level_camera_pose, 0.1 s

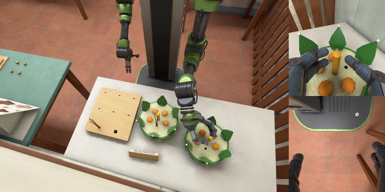R -209 1132 821, 0 100 1, -16 1 -99, 126, tips 0 -75 146, 12 74 147, -12 74 147. L 212 801 164, 65 44 -62, -70 3 -72, 30, tips 0 24 146, 12 -24 146, -12 -23 147. Base. Camera 1713, -8 90 43, 100 9 0
R448783455500600501484501401126t500500500i500500500m500500500 L553700291565544438430503428030t500500500i500500500m500500500 B500500500

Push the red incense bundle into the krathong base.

L553700291565544438430503428035t500503500i500499500m500497500
